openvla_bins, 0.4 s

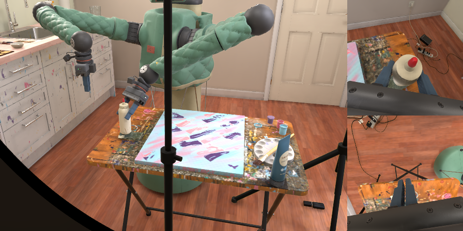R -387 -122 1354, -1 90 43, 7 -43 90, 5. L -214 -4 1292, -51 85 -14, -70 -31 65, 49. Camera 667, 0 -90 -43

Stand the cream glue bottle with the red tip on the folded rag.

128 128 128 128 128 128 17 128 136 134 128 133 130 99
